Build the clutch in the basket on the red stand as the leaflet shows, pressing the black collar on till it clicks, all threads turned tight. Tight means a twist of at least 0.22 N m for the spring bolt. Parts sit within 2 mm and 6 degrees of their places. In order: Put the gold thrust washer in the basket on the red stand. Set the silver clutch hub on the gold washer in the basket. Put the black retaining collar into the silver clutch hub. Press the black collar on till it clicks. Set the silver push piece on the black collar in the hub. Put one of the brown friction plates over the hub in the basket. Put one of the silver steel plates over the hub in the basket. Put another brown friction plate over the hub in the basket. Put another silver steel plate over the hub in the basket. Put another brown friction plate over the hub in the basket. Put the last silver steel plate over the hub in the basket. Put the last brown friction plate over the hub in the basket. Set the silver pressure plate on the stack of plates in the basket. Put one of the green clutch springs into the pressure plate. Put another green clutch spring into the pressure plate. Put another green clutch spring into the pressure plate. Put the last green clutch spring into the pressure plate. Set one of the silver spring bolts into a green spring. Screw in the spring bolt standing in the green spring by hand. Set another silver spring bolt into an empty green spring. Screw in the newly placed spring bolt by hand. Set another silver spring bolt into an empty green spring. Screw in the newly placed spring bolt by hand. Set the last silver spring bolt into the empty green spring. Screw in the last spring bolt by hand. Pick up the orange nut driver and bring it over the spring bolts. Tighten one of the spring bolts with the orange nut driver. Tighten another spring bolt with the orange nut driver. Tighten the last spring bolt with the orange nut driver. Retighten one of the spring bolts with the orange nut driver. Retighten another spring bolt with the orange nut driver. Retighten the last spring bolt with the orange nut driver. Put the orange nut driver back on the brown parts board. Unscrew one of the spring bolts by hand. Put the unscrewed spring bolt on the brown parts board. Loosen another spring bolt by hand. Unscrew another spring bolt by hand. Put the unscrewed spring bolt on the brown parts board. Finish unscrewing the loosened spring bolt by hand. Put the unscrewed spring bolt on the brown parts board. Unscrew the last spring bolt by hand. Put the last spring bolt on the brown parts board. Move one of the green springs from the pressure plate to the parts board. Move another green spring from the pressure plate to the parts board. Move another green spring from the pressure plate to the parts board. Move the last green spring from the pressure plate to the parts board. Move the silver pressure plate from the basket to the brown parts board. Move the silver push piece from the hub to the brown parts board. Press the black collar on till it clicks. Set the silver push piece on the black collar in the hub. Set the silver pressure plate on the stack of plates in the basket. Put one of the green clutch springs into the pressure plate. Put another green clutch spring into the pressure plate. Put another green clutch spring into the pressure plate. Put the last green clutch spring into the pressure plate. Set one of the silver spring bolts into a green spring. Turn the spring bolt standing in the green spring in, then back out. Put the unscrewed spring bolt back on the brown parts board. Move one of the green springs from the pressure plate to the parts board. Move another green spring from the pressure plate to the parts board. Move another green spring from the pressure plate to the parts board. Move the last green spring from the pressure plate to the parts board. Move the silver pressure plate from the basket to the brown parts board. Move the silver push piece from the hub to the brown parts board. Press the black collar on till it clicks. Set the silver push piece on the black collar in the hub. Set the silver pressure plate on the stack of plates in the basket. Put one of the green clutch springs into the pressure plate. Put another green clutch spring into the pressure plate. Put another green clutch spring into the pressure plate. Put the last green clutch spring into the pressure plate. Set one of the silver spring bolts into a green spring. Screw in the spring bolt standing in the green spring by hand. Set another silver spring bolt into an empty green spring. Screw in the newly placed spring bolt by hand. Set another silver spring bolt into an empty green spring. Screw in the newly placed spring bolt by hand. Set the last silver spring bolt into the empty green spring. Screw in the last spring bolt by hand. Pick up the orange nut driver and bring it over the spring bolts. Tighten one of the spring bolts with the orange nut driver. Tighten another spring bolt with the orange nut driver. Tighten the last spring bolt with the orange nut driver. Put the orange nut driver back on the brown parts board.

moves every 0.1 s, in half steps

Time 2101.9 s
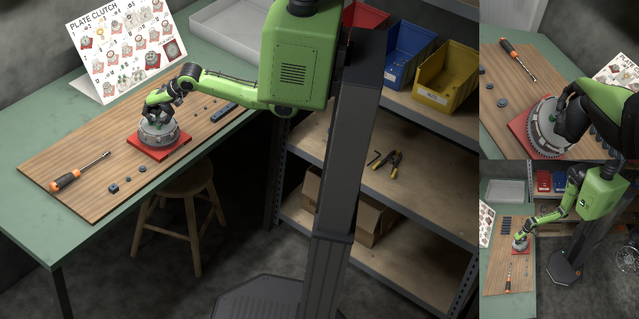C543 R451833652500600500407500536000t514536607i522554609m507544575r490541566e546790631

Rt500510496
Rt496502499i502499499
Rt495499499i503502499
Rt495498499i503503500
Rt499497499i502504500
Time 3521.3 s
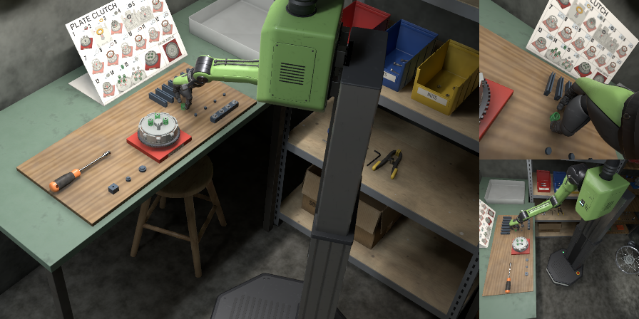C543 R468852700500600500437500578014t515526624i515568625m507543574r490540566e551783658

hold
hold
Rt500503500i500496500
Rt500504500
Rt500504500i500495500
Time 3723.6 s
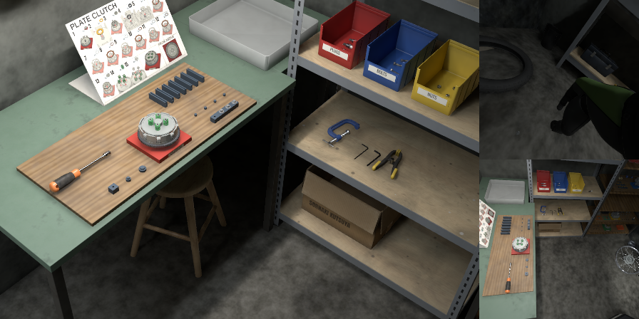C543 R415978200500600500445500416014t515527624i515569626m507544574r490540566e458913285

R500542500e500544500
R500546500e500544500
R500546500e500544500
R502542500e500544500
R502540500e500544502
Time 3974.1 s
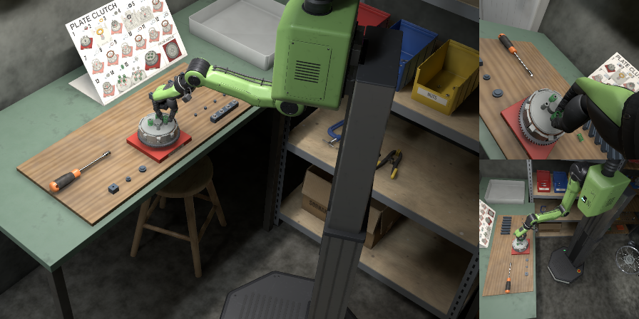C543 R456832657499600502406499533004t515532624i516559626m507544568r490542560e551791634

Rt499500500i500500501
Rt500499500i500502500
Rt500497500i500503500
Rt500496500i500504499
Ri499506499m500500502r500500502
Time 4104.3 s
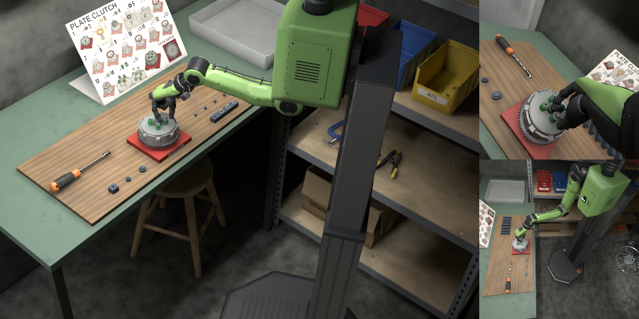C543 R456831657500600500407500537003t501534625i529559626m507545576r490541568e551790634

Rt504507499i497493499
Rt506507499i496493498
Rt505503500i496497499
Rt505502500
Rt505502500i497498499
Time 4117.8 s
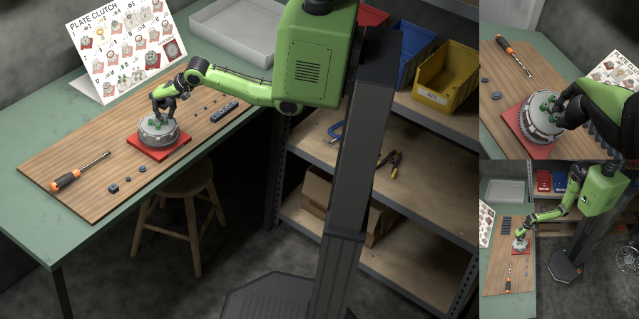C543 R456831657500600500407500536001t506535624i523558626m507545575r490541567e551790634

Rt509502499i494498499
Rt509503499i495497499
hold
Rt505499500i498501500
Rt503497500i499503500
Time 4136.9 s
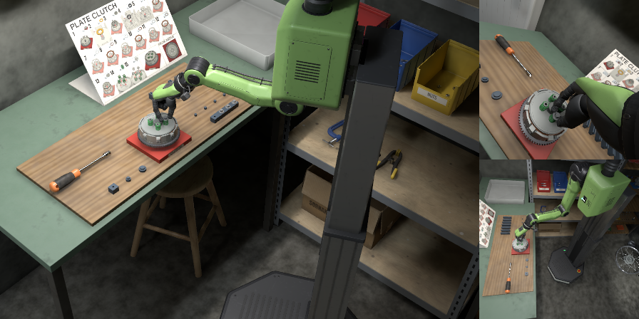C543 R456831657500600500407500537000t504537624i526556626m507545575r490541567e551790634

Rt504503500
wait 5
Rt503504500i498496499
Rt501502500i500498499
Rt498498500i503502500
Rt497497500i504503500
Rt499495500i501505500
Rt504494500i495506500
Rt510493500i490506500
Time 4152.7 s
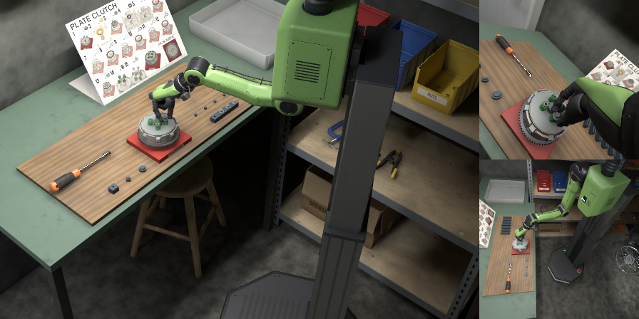C543 R456831657500600500407500537000t504538625i526556626m506545575r490541567e551790634

hold
Rt505502500i498497499
Ri497498499
Rt506502500m500500501
Rt507502499i497498498
hold
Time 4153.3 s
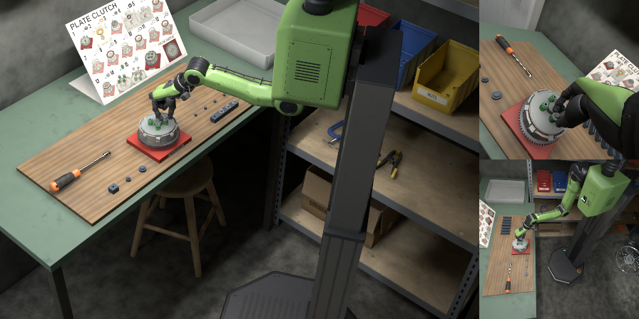C543 R456831657500600500407500536000t506536625i523558625m506545576r490541567e551790634

Ri498497499
Rt502498500i499501500
Rt501496500i501504500r500500501
Rt500495500i502505500
Rt499497500i503503500
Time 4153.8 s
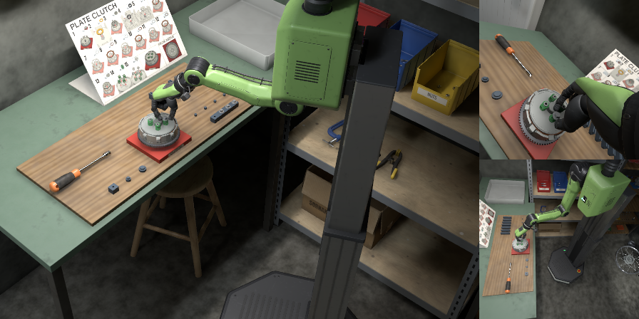C543 R456831657500600500407500536007t507532624i523563625m506545576r490541568e551790634

Rt497500500i504500500
Rt495503500i505497500
Rt494504500i504496500
Rt497504500i502496500
Rt501505500i499495500
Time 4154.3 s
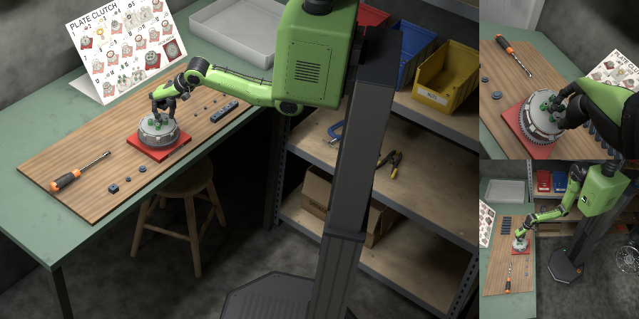C543 R456831657500600500407500537002t501535625i529559625m506545576r490541568e551790634

Rt505506500i496494499
Rt506506500i495494499
Rt506503500i497497499
Rt505503500
hold
Ri498497499
Rt505503500
hold
Ri498497499
Rt505503500
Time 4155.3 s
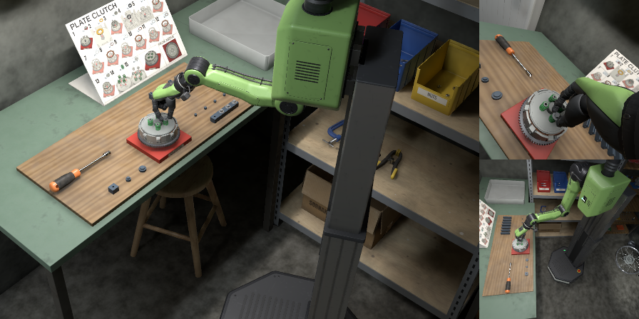C543 R456831657500600500407500536000t505537625i524557626m506545576r490541568e551790634

hold
Rt500498500i501502500
Rt498496500i504504500
hold
Rt498498500
Rt498500500i502500500
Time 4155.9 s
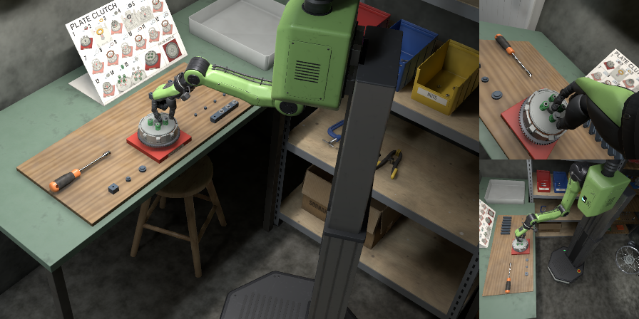C543 R456831657500600500407500537005t502533625i528561626m506545576r490541568e551790634

Rt497502500i502498500
Rt499503500
Rt501504500i499496500
Rt505505500i497495499
Rt506506500i495493499
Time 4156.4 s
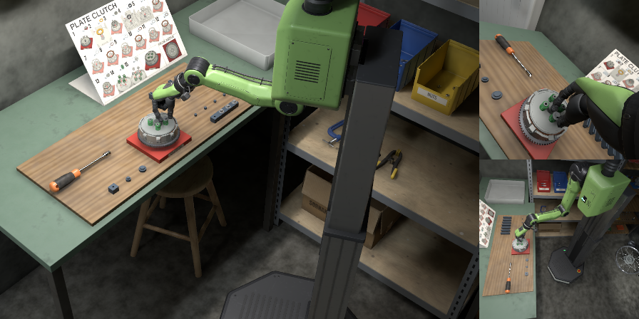C543 R456831657500600500407500537000t503538625i527556625m506545576r490541568e551790634

Rt506504500i496496499
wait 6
Rt505503500
hold
Rt504504499
Rt501501499i501499499
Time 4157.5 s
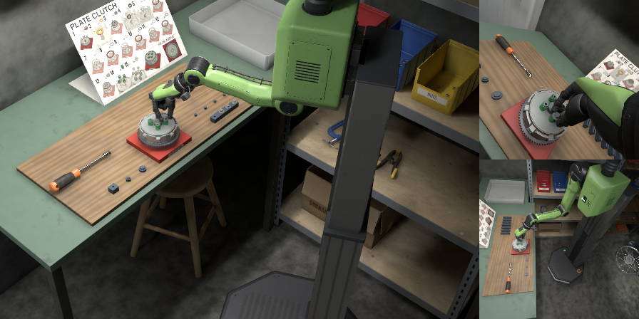C543 R456831657500600500407500536000t504537625i525556626m506545576r490541568e551790634

Rt497498500i503502500
Rt497497500i503503500
Rt500495500i500505500
Rt506494500i495506500
Rt511494500i490506500
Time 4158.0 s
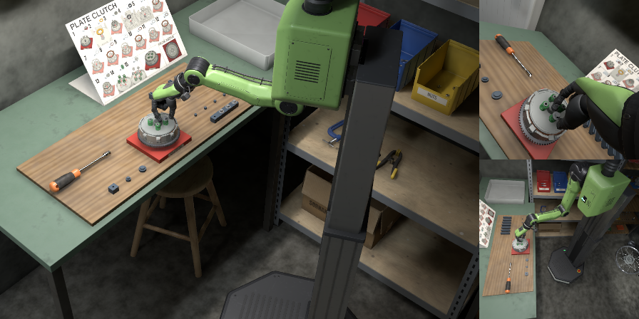C543 R456831657500600500407500537006t504533625i526562626m506545576r490541568e551790634

Rt511495500i490504500
Rt499501500i500499500
Rt502499500i497501500m500499498r500499498
Rt503499499i497501500
Ri496501500
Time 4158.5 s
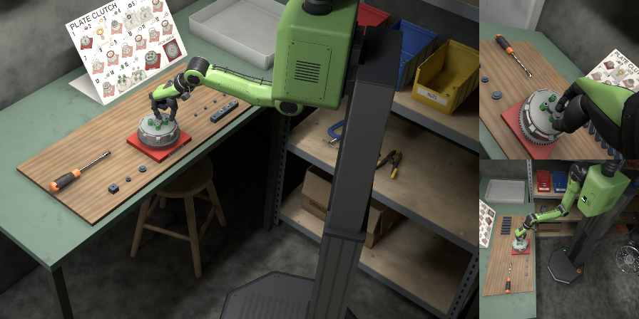C543 R456831657500600500407500537011t513529625i517565626m506544575r490540567e551790634

Ri498500500
hold
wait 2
R500494500
R500488500500500502500
R500478500502500504500
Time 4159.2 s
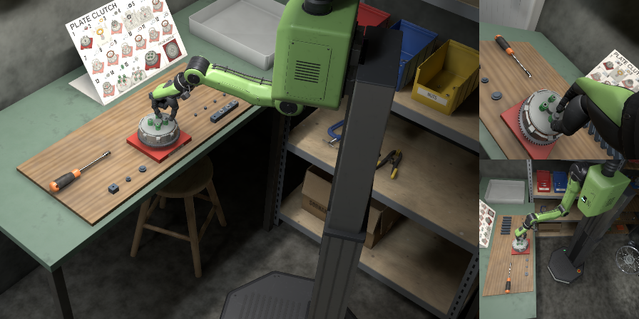C543 R456830657499600500407499537012t515528624i515565626m506544574r490540566e551790634

R502474500502498506500
R500470498502498506500
R500474498502498506500
R500482500
hold
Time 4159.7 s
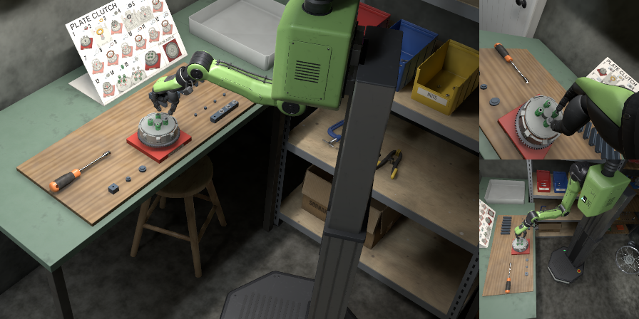C543 R456824657495600502407494535012t515528624i515565626m506544574r490540566e552791634

hold
hold
Ri500502500
Rt500492502i499511502
Rt500478503i499525502
Rt500467500i500533499
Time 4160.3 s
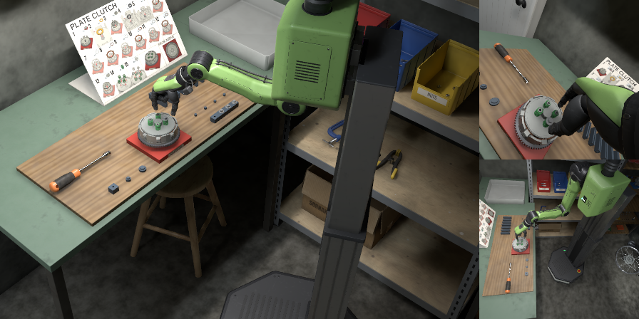C543 R456824657495600502407494535036t515513627i514584628m506544574r490540566e552791634

Rt500469497i501528496
Rt500480496
hold
hold
hold
R510506507500504500500t500507501i499488501
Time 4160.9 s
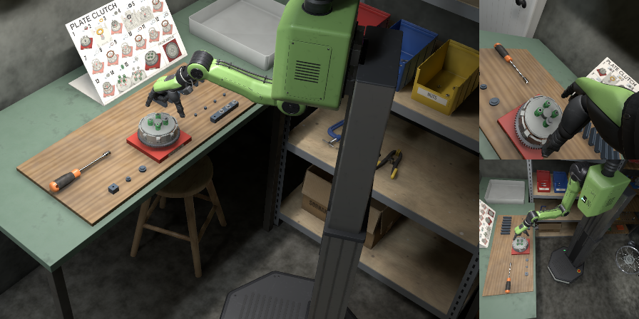C543 R456824657495600502407494535072t515488623i515606624m506544574r490540566e552791634

R523512517500508500500t500511501i499483499
R544522534500514498500t500514500i500485496
R559528549498520498500t500512496i501486485
R573534560498524498500t500512490i501488485
R580536564498526498500t501512484i501490489
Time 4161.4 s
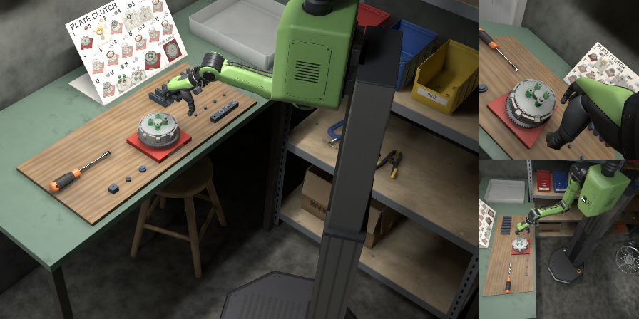C543 R468830666496600502412496548039t515507620i516579612m506544574r490540566e564789642

R582536566498526498500t501510486i501490496
R584534565498526498500t501512492i501491499
R584534567500526496500t501510497i502488500
R584532565498526496500t501512499i501495500
R580530562498524498500i501495500
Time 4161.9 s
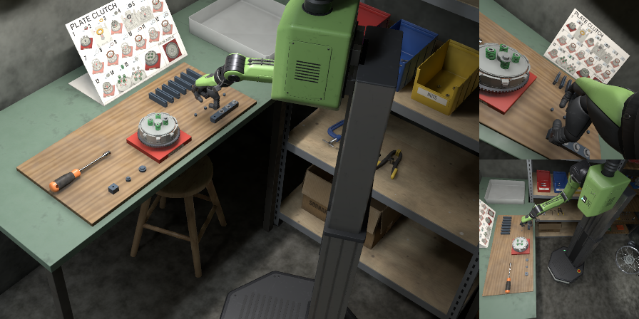C543 R490839683499600501426499567014t517525607i518565608m506544574r490540566e582782656

R573526556498522498500i500497500
R554518543500516498500t500503500i500499499
R534512528500510498500t499497499i500496498m500500499r500500499
R515506513t500499500i500499500m500499500
R504500506
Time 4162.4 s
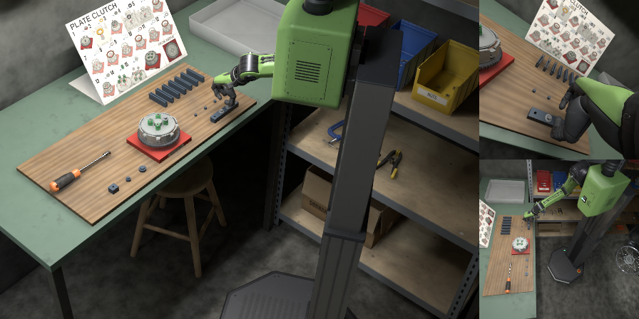C543 R502843692500600500435500576009t517528606i518561607m506544574r490540566e589775663

Rt501503499i500499499m500500499r500500499
Rt500503500i500500501m500501500r500500501
Rt500502499i500498499r500501500
Rt500502501i500500501m500500501r500500501
Rt500501500i500498499
Rt500501501i500501501
R500500498i500501500
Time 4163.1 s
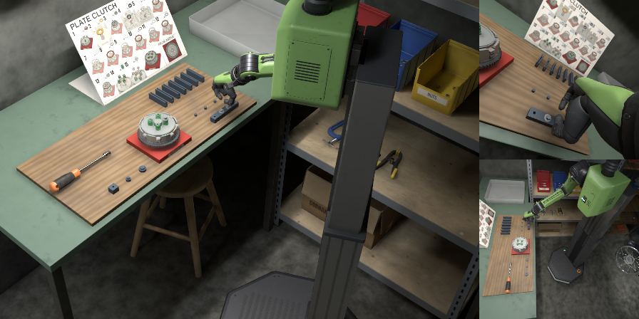C543 R502843692500600500435500576004t517533607i518561608m506543574r490540566e589775663

hold
hold
R500500500
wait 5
R496512500500498500500
R494524498500496500500
R492536496500492500500
R492538496500492500500
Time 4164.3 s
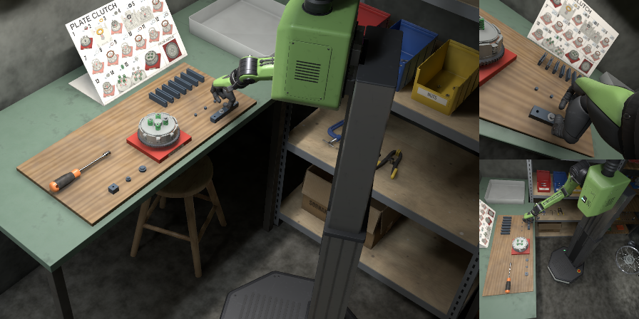C543 R501847692500600500433500574005t517533607i518561608m506543574r490540566e588777661

R494534498500492500500
R498524500
R500512500
hold
hold
Rt500504499i500496500
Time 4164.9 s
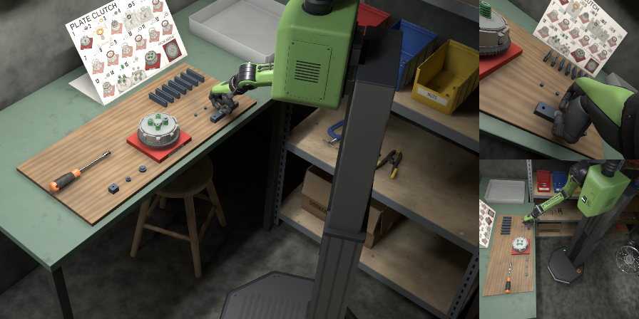C543 R500853692500600500430500571005t517533607i518561608m506543574r490540566e586779659

Rt500505499i500495500
Rt500504500
Rt500499500i500495500
Ri500499499
Rt501502498i501497498m500500498r500500498
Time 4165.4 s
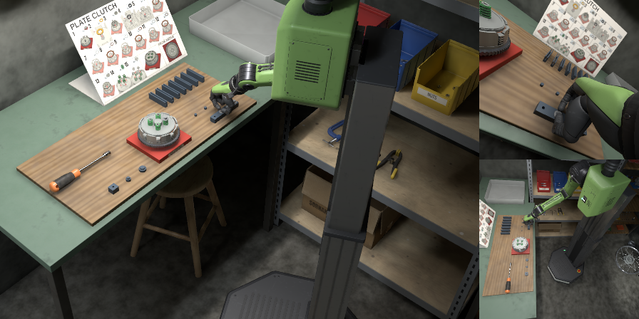C543 R500853692500600500430500571000t517534607i519556608m507543574r490540566e586779659

Rt501505497i501496497m500500497r500500497
Rt501507497i501494497m500500497
Rm500500497r500500497
Rm500500497r500500497
Rm500500497
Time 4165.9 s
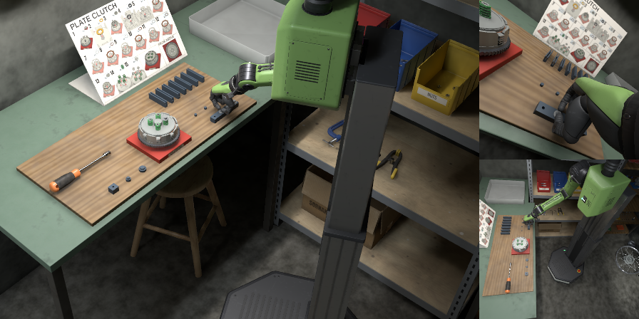C543 R500853692500600500430500572000t517535606i519556607m507544570r490540562e586779659

Rt501504498i501496498m500500497r500500497
Rm500500497
Rm500500497r500501497
Rm500500497
hold
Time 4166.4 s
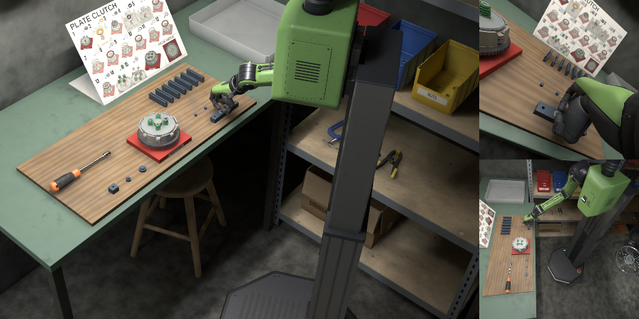C543 R500853692500600500430500572000t518535606i519556607m507544565r490541558e586779659

Rm500501498r500501499
hold
R500498500
R500496500m500500501r500501500
R500494500i500497499
R500494498t500503498r500500501
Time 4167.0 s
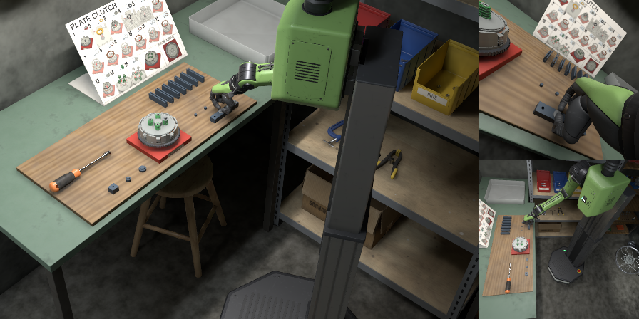C543 R500852692500600500430500572000t518535606i519556607m507545564r490543557e586779659

Rm500500501
R498498500t500502499i500498499
Rm500500502r500500502
Rm500500503r500499502
hold
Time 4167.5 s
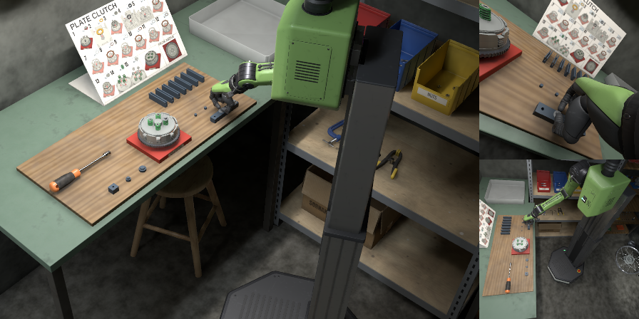C543 R500852692500600500430500572000t517535606i519556608m507544566r490542559e586779659

hold
R500488500500502500500
R498478498500504500500
R494470494500504500500
R483470485
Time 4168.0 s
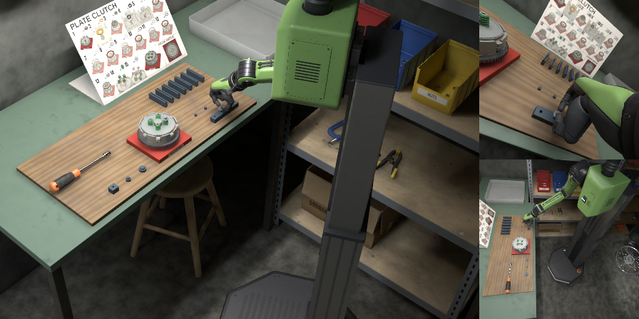C543 R500848691500600500432500573000t517535606i519556608m507544567r490541560e587778660

R462470470500496500500
R441474455500488498500
R427476442500482498500
R420476436498480498500
R418474432496480498500
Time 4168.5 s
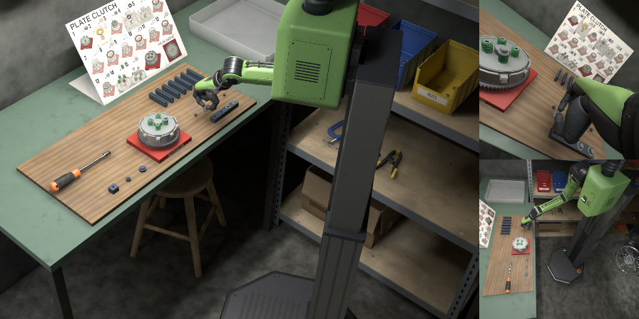C543 R485841680501600499424501565000t517535606i519556608m507544567r490541560e576784652

R420472430496478496500
R426468426496476496500
R432464422496476498500
R437460419494476500500
R438458423494476500500
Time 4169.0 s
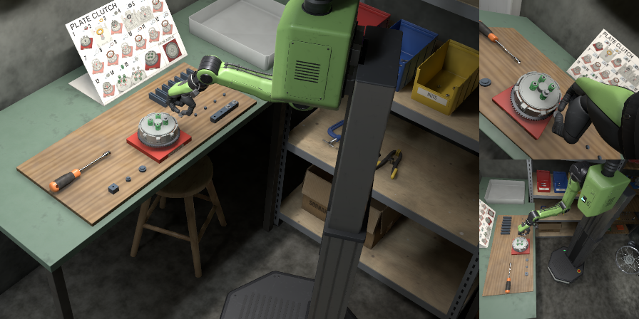C543 R467832661504600496413505548000t517535606i519556608m507544567r490541560e559790638

R433466442496478500500
R426476460498480500500
R439486475498486500500
R457490484498492500500
R482494493i501497498m500499501r500500501
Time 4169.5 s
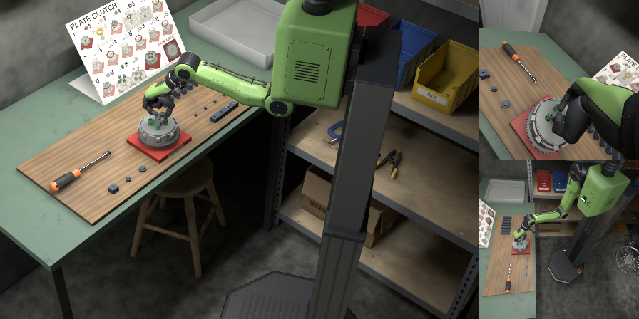C543 R451827652505600495407506535000t517535606i519556608m507544567r490541560e543790631

hold
hold
hold
hold
R500504498502498504500
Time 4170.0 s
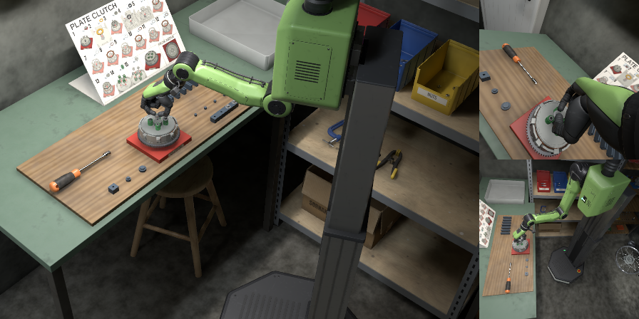C543 R451826651504600495406506535000t517535606i519555607m507543568r490541560e542790631

R500508498504496508500
R500510498505496514500
R500512498507496518500
R502512498507496520500
R504510498509494520500
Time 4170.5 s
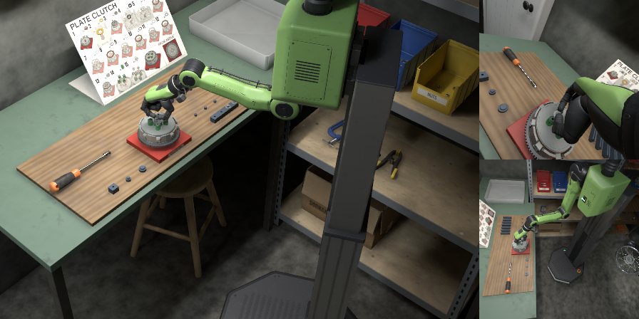C543 R450829651493600500405493531000t517535606i519555607m507543568r490541560e548791629

R504506498509494520500
R504506496507496520500
R504508498505498514500
R504508498
R502506500502500502500
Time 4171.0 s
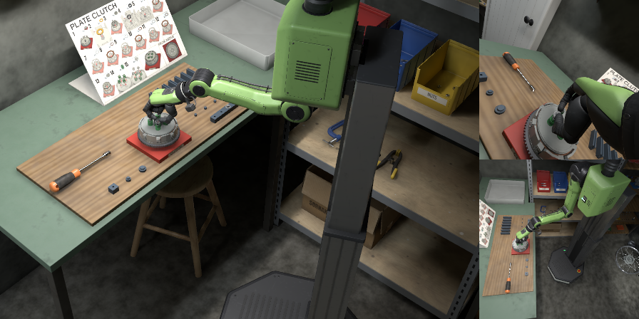C543 R451831651480598505406479528000t517535606i519555607m507543568r490541560e555791628

R502506498
R504504498500500500500
R506502498
R502502500498500496500
R498502500495502490500
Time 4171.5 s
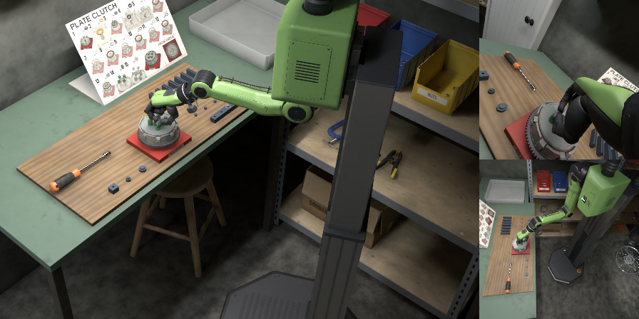C543 R452831650480598505406480528000t517534607i519555607m507543568r490541560e556791627

R494502502495502486500t501503499i500498500
R494500502493504484500m500500499
R496500502493504482500r500500499
R496500502493504482500t500504499i500497499
R496502502493504482500
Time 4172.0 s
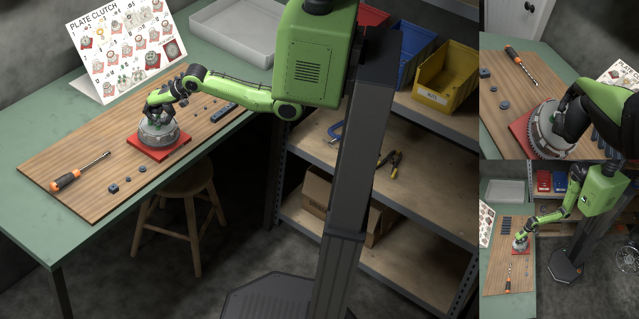C543 R451832651494600499405494531000t518535607i519555608m507543567r490541560e549791629

R496500502493504484500
R496500500495502486500
R496502500497502488500
hold
hold
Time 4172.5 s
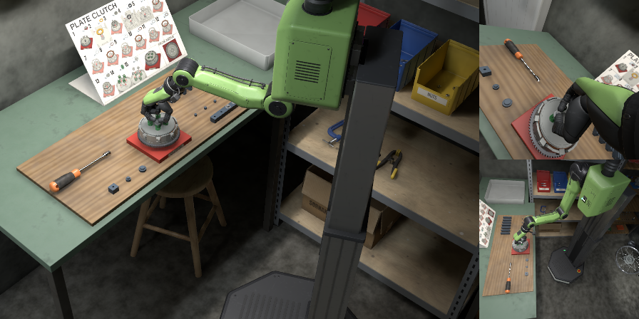C543 R451832651505600495406506533000t517535607i519555608m507543567r490541560e543790631

R500500500500500500500
Rt501504498i501496498m500501499r500501499
hold
hold
Rt500502499i500498499
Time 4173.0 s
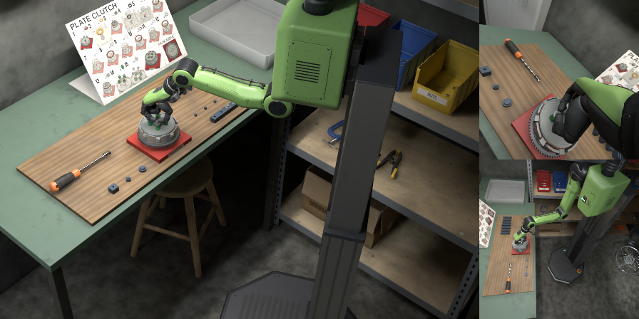C543 R451832651505600495406506533000t518535607i519555608m507544566r490542559e543790631

Rt499500500i499500500m500499501r500499501
Rt500498500i500502500
Rt500497500i500503500
Rt500495500i499504500
Rt500495500i499507500m500500502r500500502
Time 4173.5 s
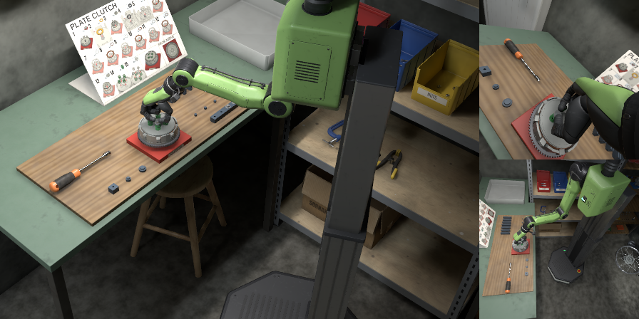C543 R451832651505600495406506533004t517532607i518558608m507543567r490541560e543790631

Rt500498500m500500505r500499504
Rm499500505r500499505
R500500500m499500504
Rr500500502
Rm500500502r500500501
Rr500500501
hold
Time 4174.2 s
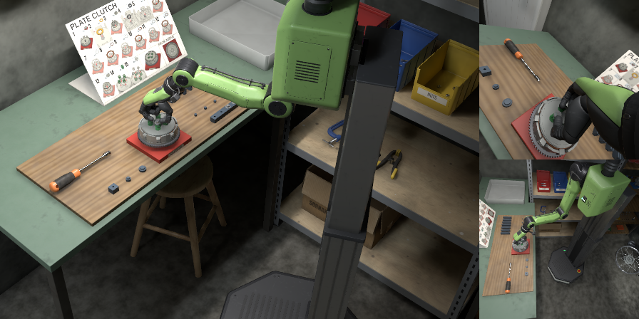C543 R451832651505600495406506533009t517530607i518564608m506543574r490540566e543790631

hold
R500496500
R500490500500500502500
R500482500502498504500
R502476500502498504500
R502474500504494504500
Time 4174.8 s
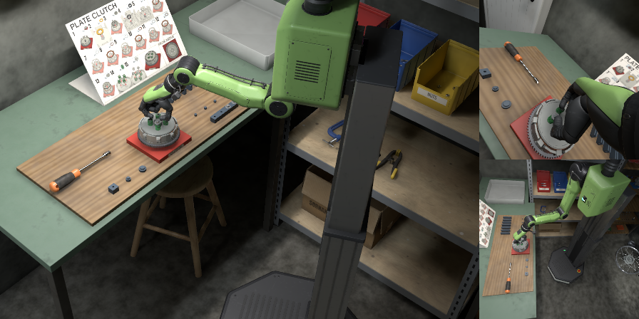C543 R451829651503600496406504533009t517530607i518564608m506543574r490540566e543790631

R504480502508490504500
R502486502510488501500
R502488504508490502500
R500490502506492502500
hold
